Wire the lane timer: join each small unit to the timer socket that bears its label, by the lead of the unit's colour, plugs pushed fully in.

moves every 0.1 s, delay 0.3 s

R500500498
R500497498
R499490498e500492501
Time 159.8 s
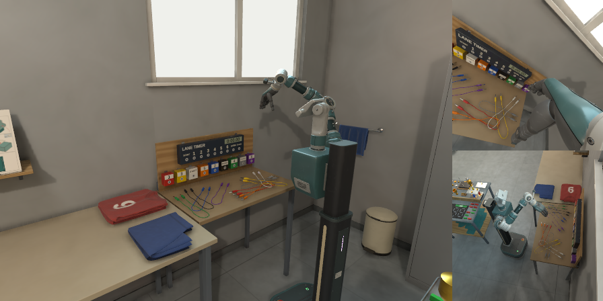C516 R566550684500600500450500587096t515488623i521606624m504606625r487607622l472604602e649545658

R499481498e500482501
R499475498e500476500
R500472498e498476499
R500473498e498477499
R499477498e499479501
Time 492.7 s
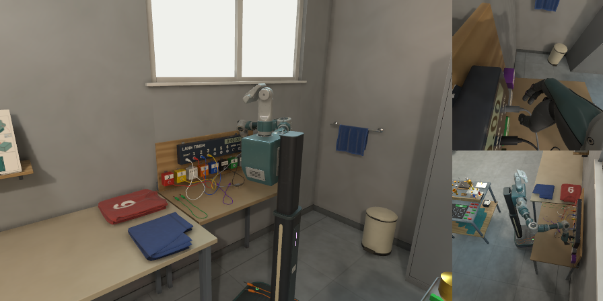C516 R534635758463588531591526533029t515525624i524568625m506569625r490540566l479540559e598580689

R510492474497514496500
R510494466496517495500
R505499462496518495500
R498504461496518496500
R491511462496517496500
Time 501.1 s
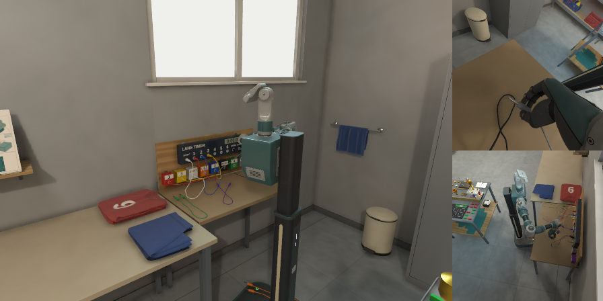C516 R550660718483592536581534451009t515533624i524559625m506556625r490543556l478542551e610588684

R519511545507490509500
R511513546507490509500
R503515546507490509500
R494517545506490510500
R487517542505490510500
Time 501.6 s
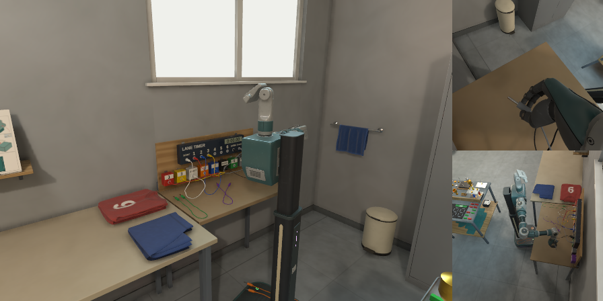C516 R562664741463583542581551471009t515533624i524559625m506557625r490543556l478542551e619591679

R484515533505491509500
R484511523504493507500
R488506510502492505500
R491501501501490502500
R493499497500487501500
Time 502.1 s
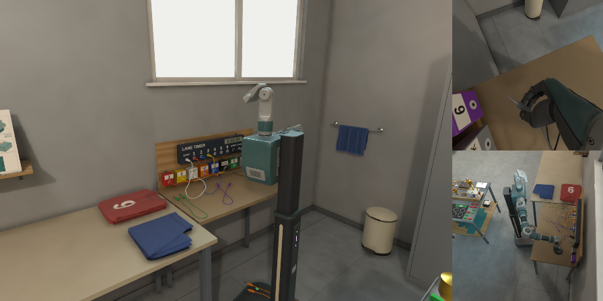C516 R557672762444572541576565490009t515533624i524559625m506557625r490543556l478542551e611591684

R494499497500484500500
R494499497500483500500
R493499497500482500500
R493499497500482501500
R494499497500483501500
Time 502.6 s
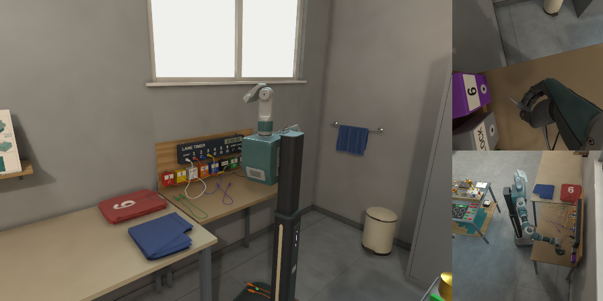C516 R552673763434570528574567507009t516533624i524559625m506557625r490543556l478542551e610591684

R494499497500483500500
R494498498500483500500e492499505
R493498497500483500500e492498504
R493498497501483500500e492499504
R494499497501485500500
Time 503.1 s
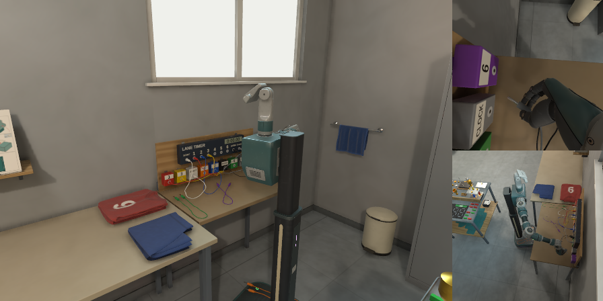C516 R549673761429570506568567530009t516533624i524559625m506557625r490543556l478542551e608592685

R495499497500488500500
R497499497500493500500
hold
hold
hold
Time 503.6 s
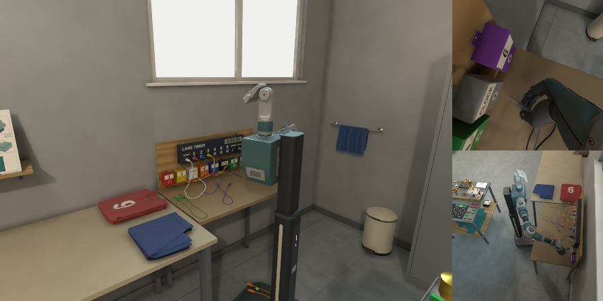C516 R545673760430570488558567546009t516533624i524559625m506557625r490543556l478542551e605591687

hold
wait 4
R496498504499495499500
R493498509498491498500
R492498512498489498500
R493498511499490498500
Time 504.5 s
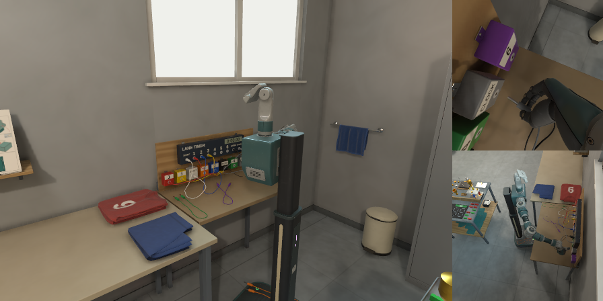C516 R545673760430570486557567548009t516533624i524559625m506557625r490543556l478542551e604592687

R496498507499494499500
R497497503
R498498502
R497498502
hold
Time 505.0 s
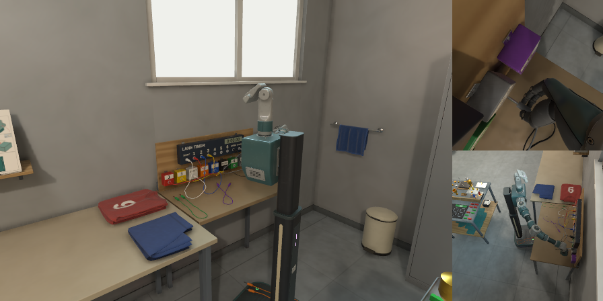C516 R542673766435571475552567553009t516533624i524559625m506557625r490543556l478542551e593593691

R498498500501500500500
hold
R498498500
hold
R501498497
